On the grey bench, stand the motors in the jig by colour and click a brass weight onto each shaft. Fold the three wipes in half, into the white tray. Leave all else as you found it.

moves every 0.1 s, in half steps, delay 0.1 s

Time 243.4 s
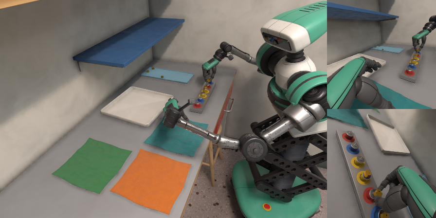C534 R562670584498600502404499473006t515531624i516559625m506545562r490543556l478542551e658661603 L514661483542574552543535417096t515512623i521394624m504394625r488393622l472396602e578659417

R502504500
R502504500
R500506500
R500506500
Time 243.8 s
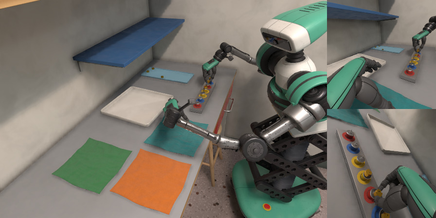C534 R562671584498600502404499473006t515531624i516559625m506545562r490543556l478542551e659661602 L514661483542574552543535417096t515512623i521394624m504394625r488393622l472396602e578659417

R500506500
hold
R500502500
R500502500
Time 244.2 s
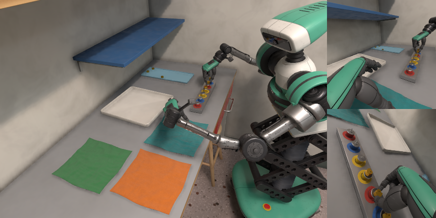C534 R562672584498600502404499473006t515531624i516559625m506545562r490543556l478542551e659661602 L514661483542574552543535417096t515512623i521394624m504394625r488393622l472396602e578659417

hold
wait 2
Rt501507498i501493498
Rt499500500i500499500
Rt500499500i500501500
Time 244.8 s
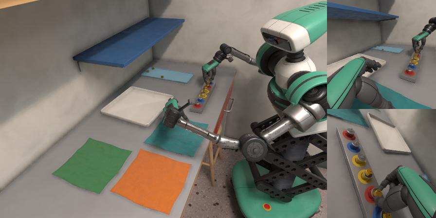C534 R562673584498600502404499473008t515530624i516560625m506545562r490543556l478542551e659661602 L514661483542574552543535417096t515512623i521394624m504394625r488393622l472396602e578659417

Rt500499500i500502500
Rt501498500i500502500
Rt500498500i499503500
Rt500494500i499508500m500499504r500500503l501498502
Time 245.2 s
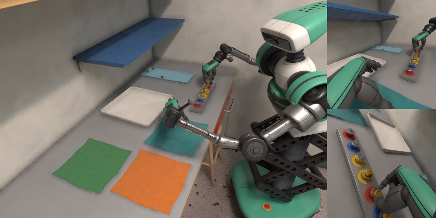C534 R562673584498600502404499473011t515528624i515563626m506545562r490543556l478542551e659661602 L514661483542574552543535417096t515512623i521394624m504394625r488393622l472396602e578659417

Rt500496500r500499504l500499503
Rt500497500m500499508r500498507l501498506
Rm500500505l500499504
Rm500500503r500500503
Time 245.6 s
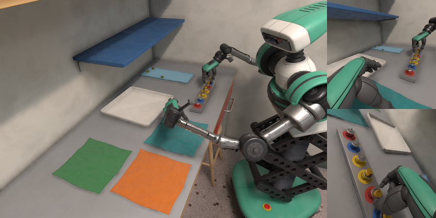C534 R562673584498600502404499473018t515524624i515570626m506544569r490541563l479540556e659661602 L514661483542574552543535417096t515512623i521394624m504394625r488393622l472396602e578659417

Rm500500502r500500502l500500502
Rm500500502r500500502
Rm500500502
Rm500500502r500500502l500500501
Rm500500502
Rm500500502
Rl501500501
R500496500
R498490500500502500500
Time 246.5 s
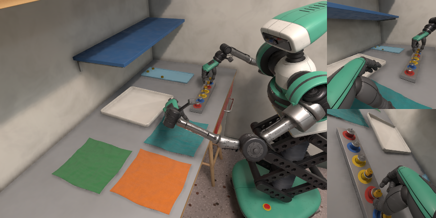C534 R562673584498600502404499473018t515523624i515570626m507543574r490541566l479539559e659661602 L514661483542574552543535417096t515512623i521394624m504394625r488393622l472396602e578659417

R494482502
R490478507500504500500
R477478518500506500500
R464482526500510500500
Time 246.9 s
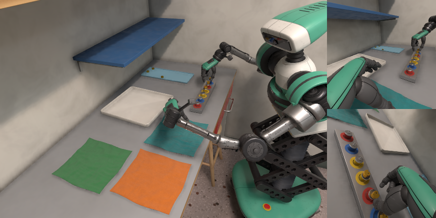C534 R561669584498600502403499475018t515523624i515570626m507543574r490541566l479539560e656659604 L514661483542574552543535417096t515512623i521394624m504394625r488393622l472396602e578659417

R446490538498514500500e462462533
R433498544498518500500
R425504551500522500500
R421504555500524500500
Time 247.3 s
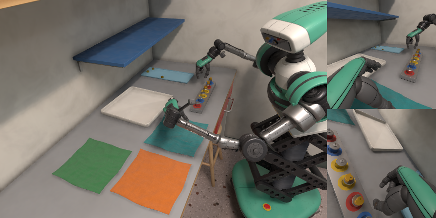C534 R549668592499600501401499485018t515523624i515570626m507543574r490541566l479539560e647651611 L514661483542574552543535417096t515512623i521394624m504394625r488393622l472396602e578659417

R419506555500524500500
R419508555500522500500
R431506549500520502500
R445504544500516502500r500499500e467434514
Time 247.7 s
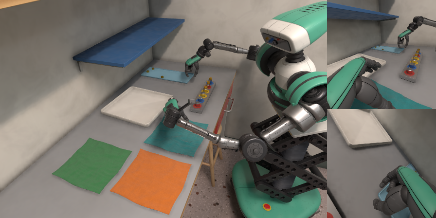C534 R533669602500600501400500500018t515523624i515570626m507543574r490541566l479539560e637635616 L513660483542574552543535417096t515512623i521394624m504394625r488393622l472396602e578659417

R454504539500516502500e466468504
R447504548500518502500e449536487
R433506550500520502500e428576473
R421510551500520502500
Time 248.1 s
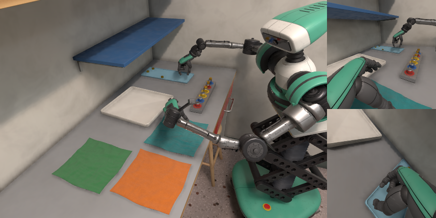C534 R522670610500600500401500511018t515523624i515570626m507543574r490540566l479539560e627638614 L514660483542574552543535417096t515512623i521394624m504394625r488393622l472396602e578659417

R419508553500520500500
R421508553500520500500
R425510551502520502500
R433516548502516502500
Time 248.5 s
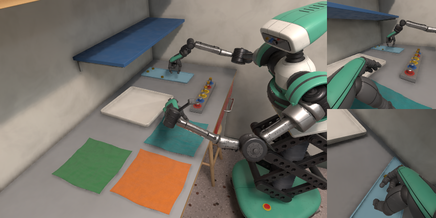C534 R505672620501600499403501525018t515523624i515570626m507543574r490540566l479539560e608645606 L513661483542574552543535417096t515512623i521394624m504394625r488393622l472396602e578659417

R441520546502512502500
R448524539502508502500
R454526535502506502500
R464526528
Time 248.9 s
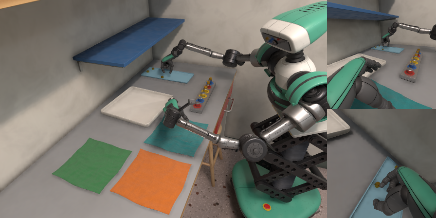C534 R493676628500600499405501531018t515523624i515570626m507543574r490540566l479539560e595642598 L513661483542574552543535417096t515512623i521394624m504394625r488393622l472396602e578659417

R471524522
R479520517
R487512511
R494506506
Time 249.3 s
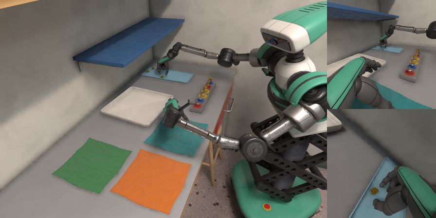C534 R487680632500600499405500532018t515523624i515570626m507543574r490540566l479539560e588638593 L513661483542574552543535417096t515512623i521394624m504394625r488393622l472396602e578659417

R498502502
hold
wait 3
R502500502
hold
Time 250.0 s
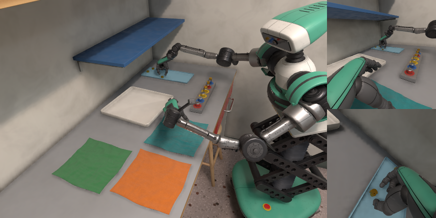C534 R487681632500600500405500532018t515523624i515570626m507543574r490540566l479539560e588638593 L513661483542574552543535417096t515512623i521394624m504394625r488393622l472396602e578659417

hold
hold
R498502494500496500500
R495504488500494500500
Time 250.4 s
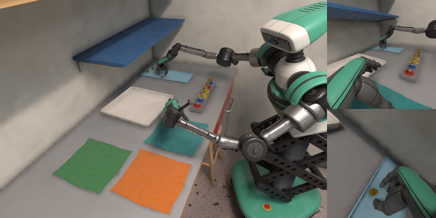C534 R487681632500600500405500531018t515523624i515570626m507543574r490540566l479539560e588638593 L513661483542574552543535417096t515512623i521394624m504394625r488393622l472396602e578659417

R495508488500494500500
R500510494
R500512500
R500510500
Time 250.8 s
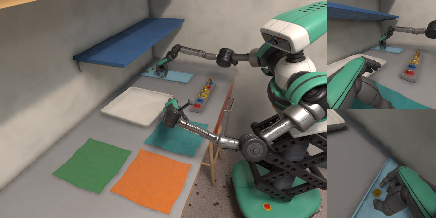C534 R486683631500600500404500529018t515523624i515570626m507543574r490540566l479539560e587638592 L513661483542574552543535417096t515512623i521394624m504394625r488393622l472396602e578659417

R500508500
R500506500
R500504500
hold
